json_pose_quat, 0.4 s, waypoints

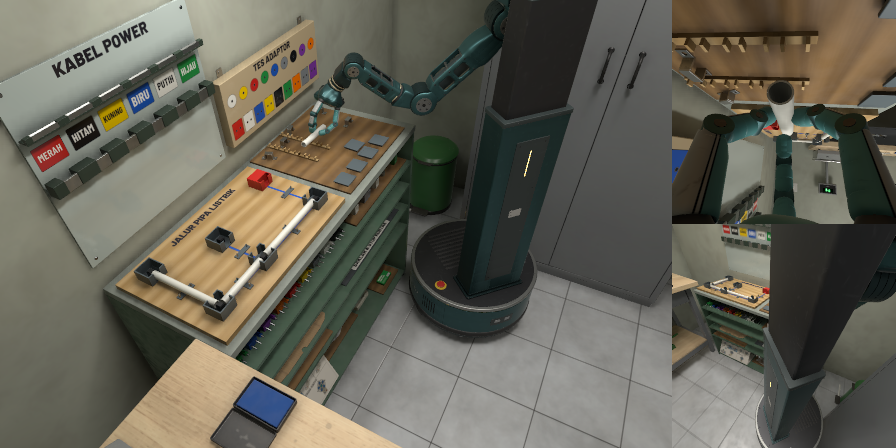R 175 597 947, -37 55 -75, -93 -26 26, 24, tips 0 -18 152, 15 9 149, -22 13 152. Base. Camera -1196 898 1823, 71 -18 -68, -29 -95 -6
{"arm": {"position": [0.175, 0.597, 0.947], "rotation": [0.101, -0.716, 0.600, 0.341], "gripper": 0.024, "thumb": [0.000, -0.018, 0.152], "index": [0.015, 0.009, 0.149], "middle": [-0.022, 0.013, 0.152]}, "base": [0.000, 0.000, 0.000]}

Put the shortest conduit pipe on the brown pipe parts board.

{"arm": {"position": [0.160, 0.602, 0.944], "rotation": [0.079, -0.722, 0.602, 0.331], "gripper": 0.009, "thumb": [0.000, -0.008, 0.148], "index": [0.006, 0.003, 0.144], "middle": [-0.022, 0.013, 0.153]}}
